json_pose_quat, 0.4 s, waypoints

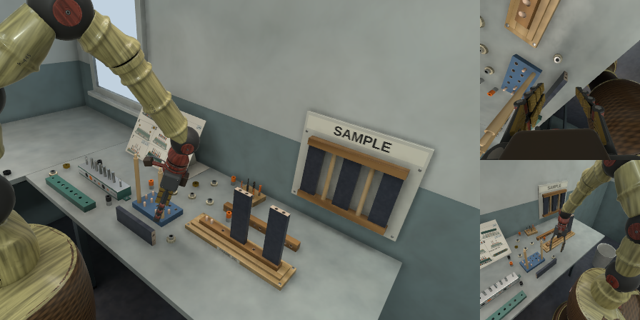R 437 -135 154, -5 31 -95, -89 -44 -10, 70. Base. Camera -218 -688 812, 80 35 -48, 44 -89 9
{"arm": {"position": [0.437, -0.135, 0.154], "rotation": [0.121, -0.841, 0.516, 0.105], "gripper": 0.070}, "base": [0.000, 0.000, 0.000]}

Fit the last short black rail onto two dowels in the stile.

{"arm": {"position": [0.437, -0.048, 0.132], "rotation": [0.280, -0.681, 0.636, 0.230]}}
